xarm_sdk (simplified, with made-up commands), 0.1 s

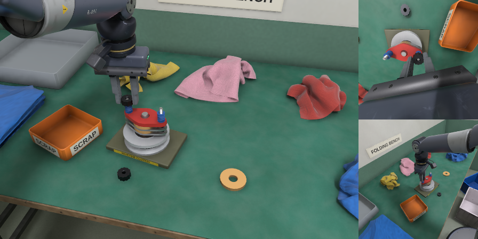R 574 -39 130, 0 -1 -100, -16 99 -1, 28. Camera 37 -313 559, 74 21 -64, 27 -96 0
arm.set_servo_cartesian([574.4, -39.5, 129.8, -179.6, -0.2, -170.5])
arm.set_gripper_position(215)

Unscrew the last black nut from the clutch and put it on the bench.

arm.set_servo_cartesian([575.6, -38.5, 130.3, -179.6, -0.3, -140.7])
arm.set_gripper_position(0)
